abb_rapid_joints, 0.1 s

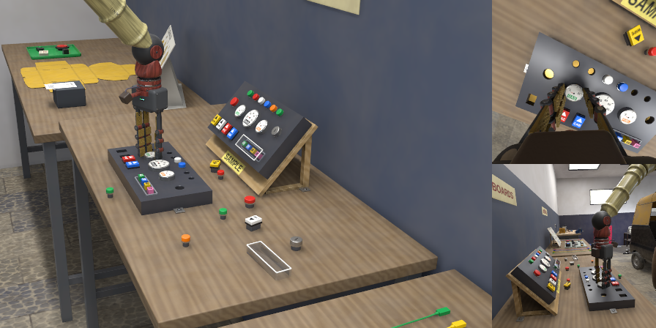R joints 2 31 29 78 0 42 -11, 673 -19 921, 0 0 -100, 15 -99 0, 40. Torso joints 279. Camera -248 -1361 1545, 64 67 -38, 73 -68 2
MoveAbsJ [1.9,30.6,28.8,78.3,0.2,41.9,-10.5], vmax, fine, tool0;
g_MoveTo 39.6;
Set_torso [279.0];

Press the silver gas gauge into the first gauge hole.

MoveAbsJ [1.9,30.6,28.7,78.4,0.1,42.1,-10.5], vmax, fine, tool0;
g_MoveTo 49.8;
